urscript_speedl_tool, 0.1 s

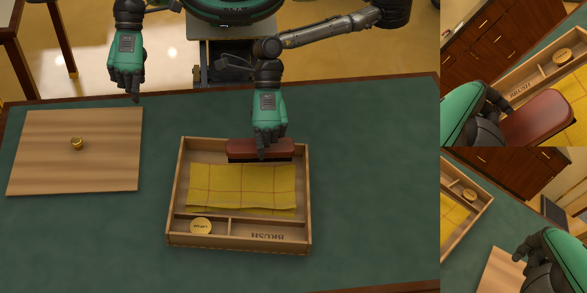R -187 805 827, 0 100 -1, -7 -1 -100, 34, tips 15 13 125, 15 80 125, 6 43 74, -10 40 66, -21 39 59. L 92 890 727, 1 99 -12, -1 12 99, 30, tips 14 -16 124, 14 -77 125, 6 -45 62, -10 -43 56, -22 -42 51. Base. Camera 1008, 0 78 63, 100 0 0

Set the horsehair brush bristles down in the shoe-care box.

speedl(in_tool([0.000, 0.000, 0.000, 0.00, 0.00, 0.00]), a=5) # right
rq_move(167) # right
set_thumb([0.000, 0.000, 0.000]) # right
set_index([0.000, 0.000, 0.000]) # right
set_middle([0.000, 0.000, 0.000]) # right
set_ring([0.000, 0.000, 0.000]) # right
set_little([0.000, 0.000, 0.000]) # right
speedl(in_tool([-0.019, -0.228, 0.032, 0.23, 0.03, 0.27]), a=5) # left
rq_move(217) # left
set_thumb([0.000, 0.000, 0.000]) # left
set_index([0.000, 0.000, 0.000]) # left
set_middle([0.000, 0.000, 0.000]) # left
set_ring([0.000, 0.000, 0.000]) # left
set_little([0.000, 0.000, 0.000]) # left
set_base([0.000, 0.000, 0.00])
